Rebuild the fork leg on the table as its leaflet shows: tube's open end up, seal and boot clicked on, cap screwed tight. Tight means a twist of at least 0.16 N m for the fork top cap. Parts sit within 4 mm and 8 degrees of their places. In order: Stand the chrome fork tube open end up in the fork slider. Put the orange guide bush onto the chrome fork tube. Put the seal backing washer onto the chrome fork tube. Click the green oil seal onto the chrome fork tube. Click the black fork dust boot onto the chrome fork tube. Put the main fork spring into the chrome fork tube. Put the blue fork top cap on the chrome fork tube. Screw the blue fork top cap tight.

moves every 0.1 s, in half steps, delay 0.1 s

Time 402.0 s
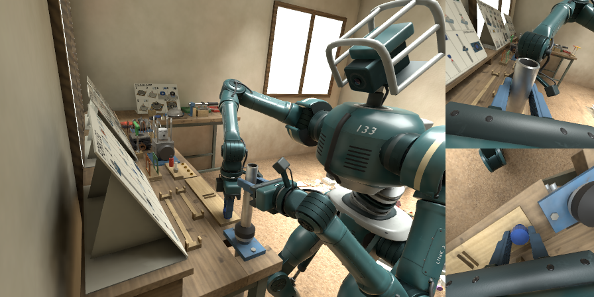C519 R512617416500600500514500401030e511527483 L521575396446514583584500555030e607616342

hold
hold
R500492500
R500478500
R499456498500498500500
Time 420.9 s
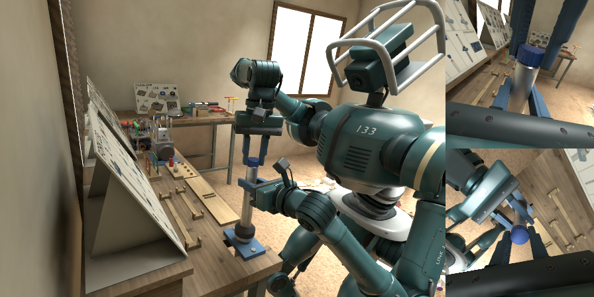C519 R524560390501600500400501504030e520508465 L521575396446514583584500555030e607617342

R498500501499616502500e523466499
R498500501501616502500
R500500500501616502500
R498500501501616502500
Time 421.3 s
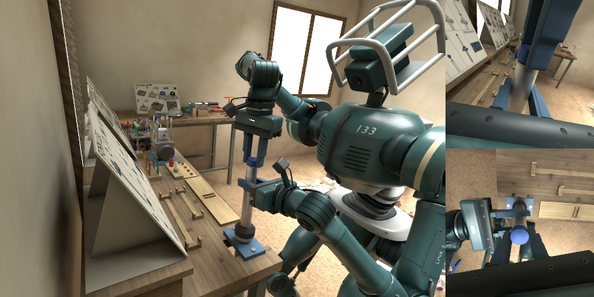C519 R524560390501600499436501577030e524501466 L520576396446514583584500555030e607616342

R498500501501616502500e531466493
R499500502501616502500
R499500502502616501500
R499500502502616501500
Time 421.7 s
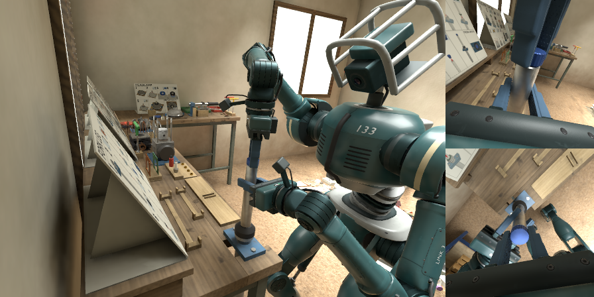C519 R524560390501600499503501600030e530495465 L520576396446514583584500555030e607616342

R499500502502616501500
R499500502502610501500
R499500502502570501500
R499500502502526501500
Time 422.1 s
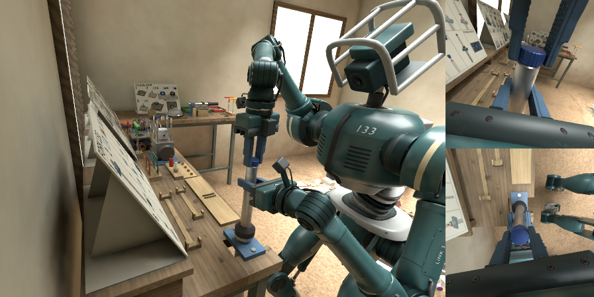C519 R524560390501600499582500557030e537489463 L520576396446514583584500555030e606616342

hold
hold
R499500502502454501514e490508503
R499500502502406499500
